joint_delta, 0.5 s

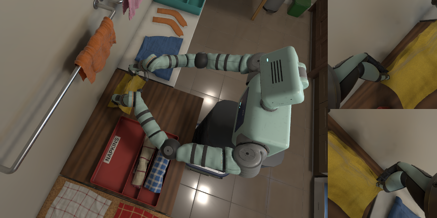R joints 68 22 -32 64 44 -84 65, 709 -117 66, 9 -1 -100, 99 -5 9, 0, tips 14 36 103, 19 46 105, 7 45 104. L joints 76 24 -48 57 54 -72 63, 722 85 65, 9 0 -100, -99 5 -9, 0, tips 13 -32 106, 18 -44 106, 3 -42 106. Torso joints 202. Base. Camera 424 425 1024, 4 -38 -92, -95 -31 8

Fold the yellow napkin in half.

R437532515689477413572500t504531481i497478488m498490494 L447570508720460405632501t506459475i497528484m502514491
